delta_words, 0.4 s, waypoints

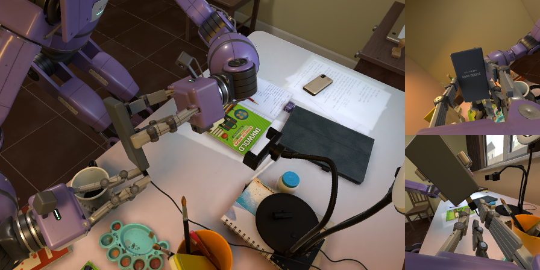R -99 470 255, 81 8 58, 52 35 -78, 13. L -95 380 301, -79 0 -61, -53 49 69, 65. Camera 1406, 5 78 62, 100 -6 0

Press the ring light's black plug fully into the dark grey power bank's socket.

R right 1 up 3 away 3 tipnear 2 cw 1 tipleft 1 close 13 L right 1 near 1 tipaway 0 close 10
